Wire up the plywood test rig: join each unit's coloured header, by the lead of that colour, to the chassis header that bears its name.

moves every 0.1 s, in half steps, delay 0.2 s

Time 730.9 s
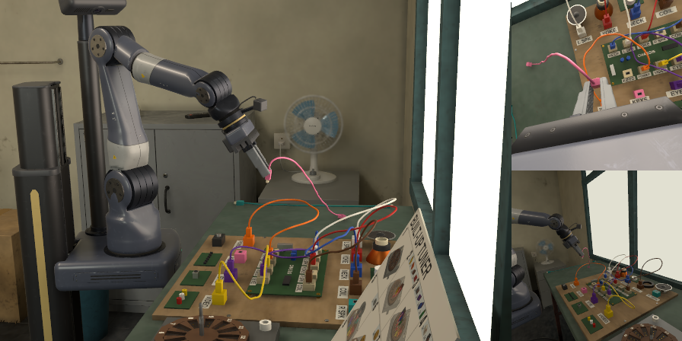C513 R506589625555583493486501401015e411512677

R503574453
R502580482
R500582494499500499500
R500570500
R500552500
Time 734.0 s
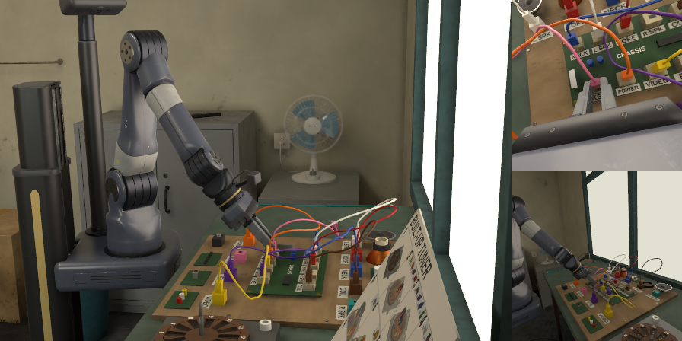C513 R508624607563577490485500401015e433515654

R499496501500500500509
hold
R499500499
R499498499
R493492501
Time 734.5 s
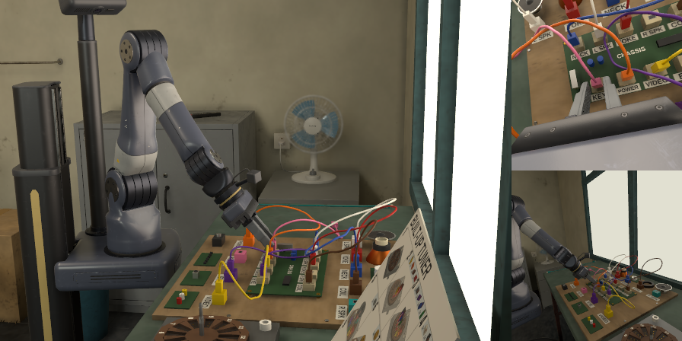C513 R508624607563577490485500401024e433515655

R484480504
R467452506
R452424507503500500500
R449402507507502502500
R460390507511504503500
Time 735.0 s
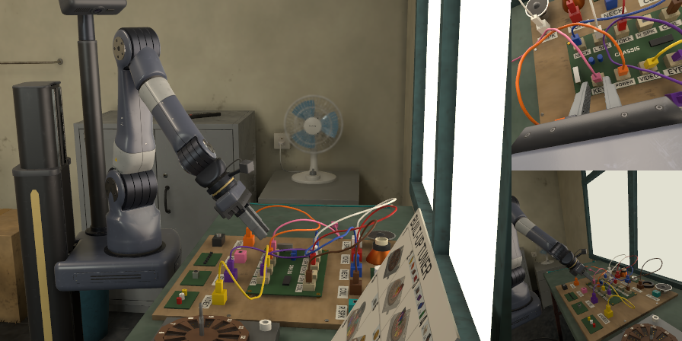C513 R502616608563577491485500401024e428514660

R484400512521508505500
R509418519534514509500
R538442538546522514500
R561462558553526519500
R571480570559530524500
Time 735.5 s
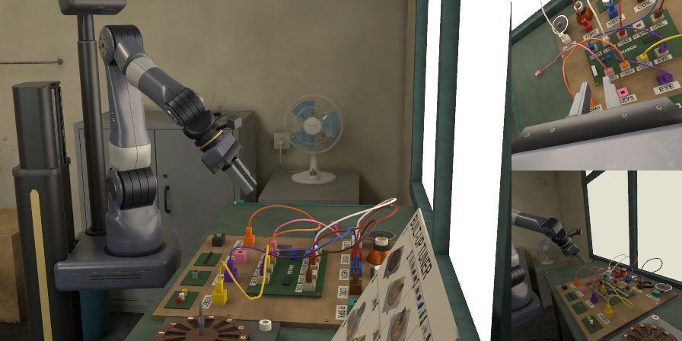C513 R498590612559581501475520405024e415512674

R577490576560532529500
R578500577557532531500
R578506577556532536500
R578512577553534541500
R576518577550534544500
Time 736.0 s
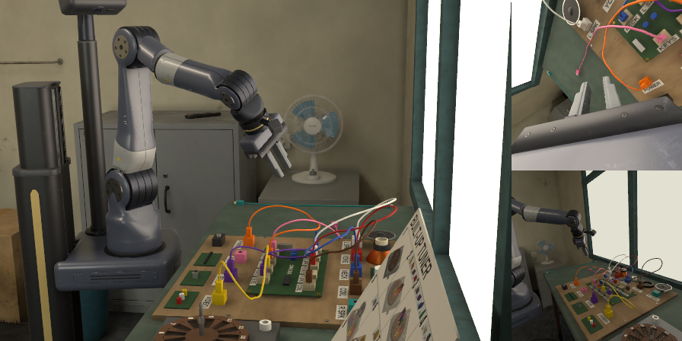C513 R518587632541585532441551438024e427513664

R573526577545532545500
R570536574544530549500
R564550571541530552500
R559564568537530553500
R549580564530524549500
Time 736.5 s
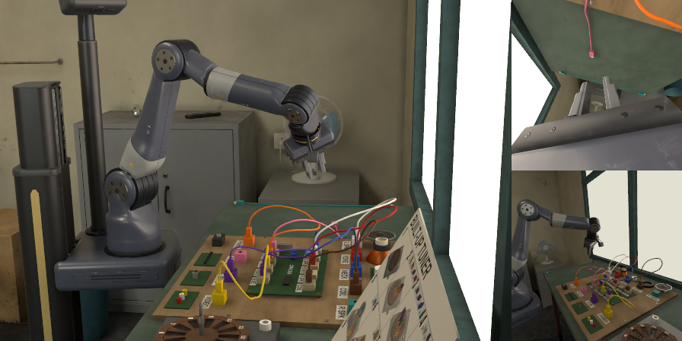C513 R538594653517579559408534482024e453521655

R541594558521518540500
R527594546512510524500
R516588534505504509500
R506568521
R501548513
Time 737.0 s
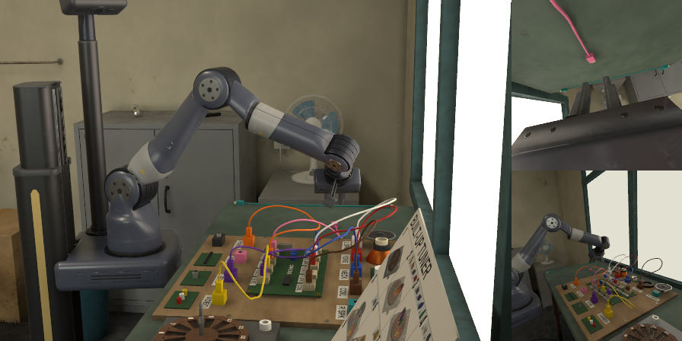C513 R550618668501569573400500502024e477538651

R500530506
R499512501
hold
R499500499
hold
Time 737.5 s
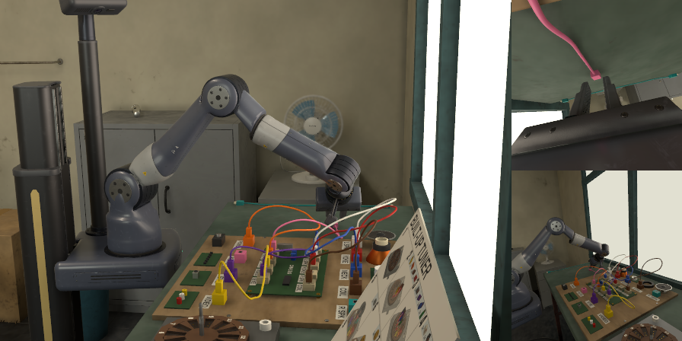C513 R550628671502568573400500502024e481543651

hold
R501504504506494500500
R501510510511488500500
R501516516
R498518521
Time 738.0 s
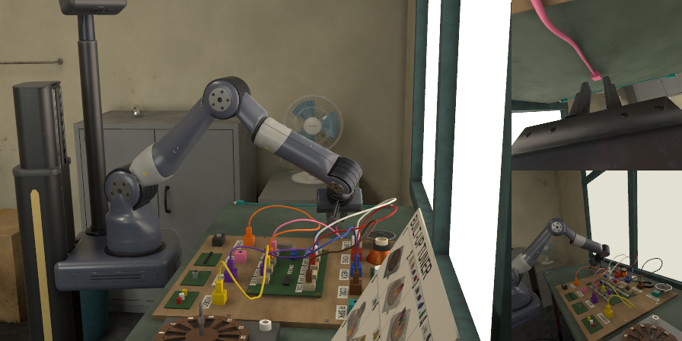C513 R551629671499566575400500499024e483544651

R496516523
R498514518
R500508511
R498504504
R499500501
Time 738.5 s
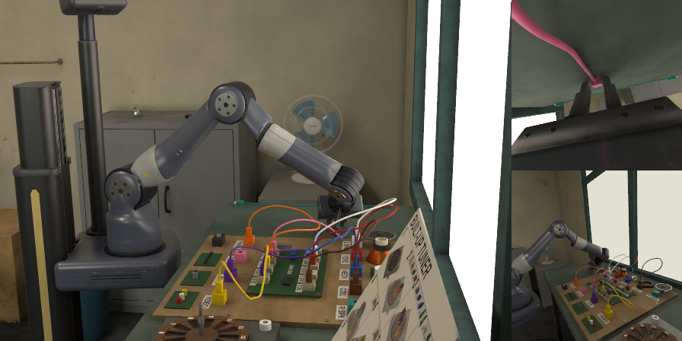C513 R551634676498565576400500497024e486547652

hold
R497498500500498500476
hold
hold
hold
hold
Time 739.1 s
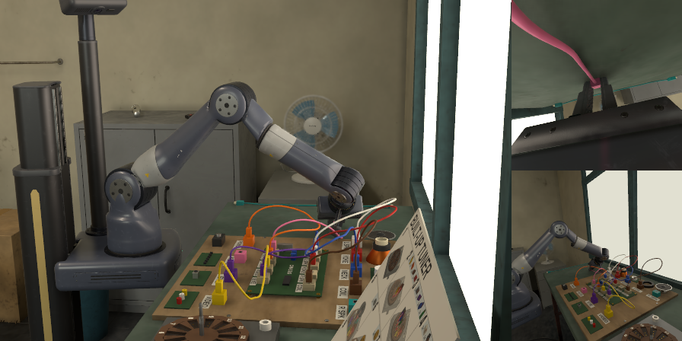C513 R551634677497565576400500496015e486547652

hold
R499490501
R499476501
R499446499
R499416499500500497500
R497392500496498490500
R497382500493496484500
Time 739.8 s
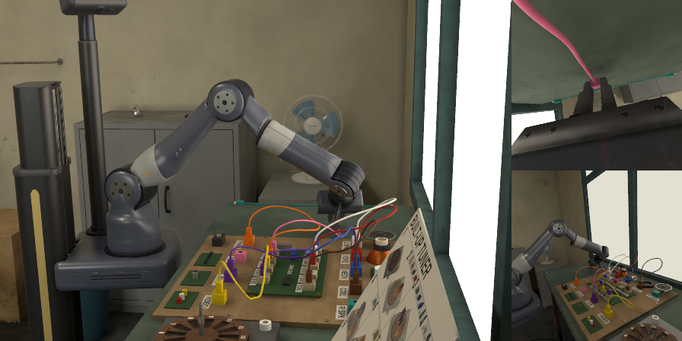C513 R551628677497565576400500496015e484545653

R493390496488492476500
R486402485484488468500
R467418465480486461500
R448432442474482455500
R433446423469480452500
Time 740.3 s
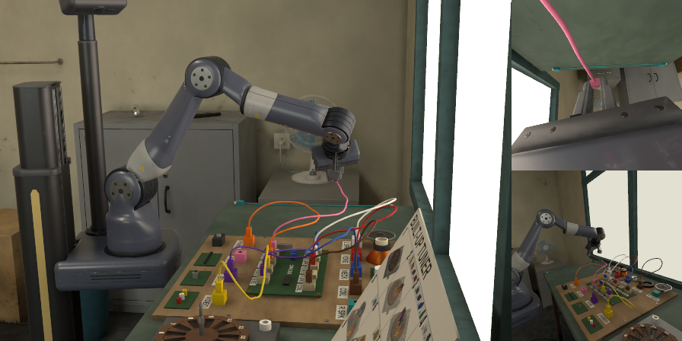C513 R550599675505571570402518490015e469530657

R425460414466478452500
R422472411463476455500
R423480410459474459500
R421484407456474462500
R421488407454474463500
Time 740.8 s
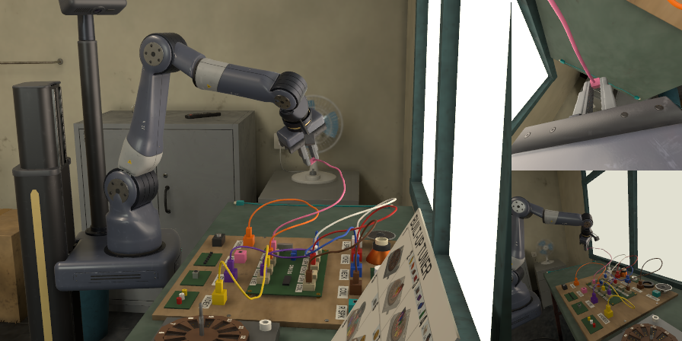C513 R532585655528581551423550462015e442516661

R422494409454474466500
R422496409451474469500
R421500407449476472500
R421506407447476476500
R425516409448476480500
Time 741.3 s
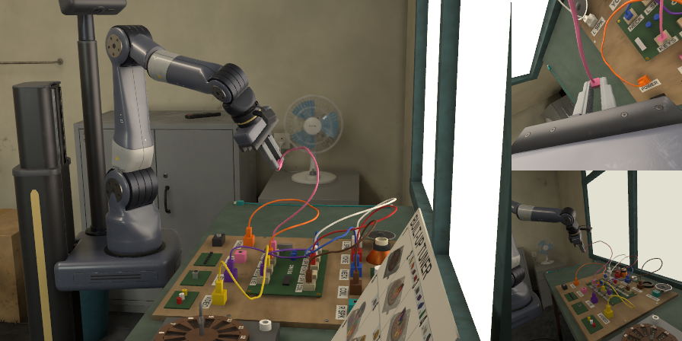C513 R510582630548584524455547424015e420512670

R432528416451478483500
R450544438458484487500
R469560461468490492500
R488582481479494495500
R496600493486494497500
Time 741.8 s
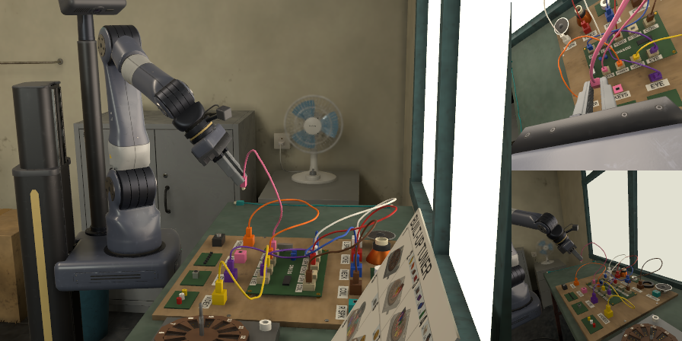C513 R491588608561579497480512403015e414512677

R499598499492496500500
R500588500
R500566500
R500546500
R500528500
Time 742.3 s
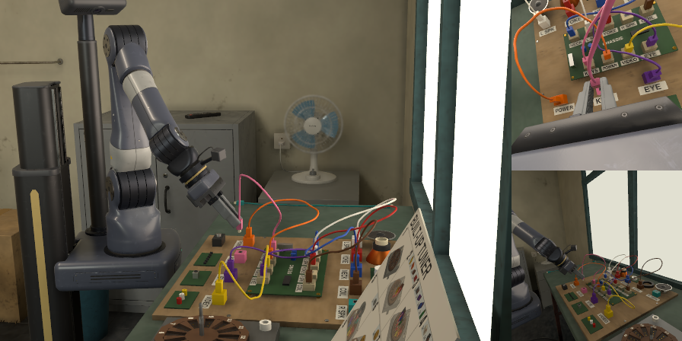C513 R489613605564577491485500401015e420512666

R500514500
hold
hold
hold
R500500500499500499500
